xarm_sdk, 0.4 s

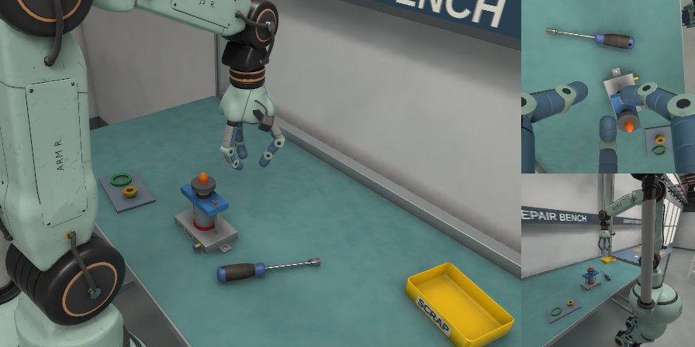R 335 39 1140, -1 -2 -100, -63 77 -1, 34, tips 0 -31 145, 19 11 144, -19 11 144. Base. Camera -145 -513 1591, 57 61 -55, 74 -67 3
arm.set_servo_cartesian([335.2, 39.0, 1139.7, -179.5, -0.8, -140.7])
arm.set_gripper_position(202)
arm.move_thumb(0.0, -30.5, 144.9)
arm.move_index(19.2, 10.9, 144.0)
arm.move_middle(-19.2, 10.9, 144.0)
base.move(0.0, 0.0, 0.0)

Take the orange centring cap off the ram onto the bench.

arm.set_servo_cartesian([336.3, 108.5, 1125.4, -179.9, -0.4, -130.8])
arm.set_gripper_position(275)
arm.move_thumb(0.0, -30.9, 147.0)
arm.move_index(27.2, 15.0, 146.9)
arm.move_middle(-27.2, 15.0, 146.9)
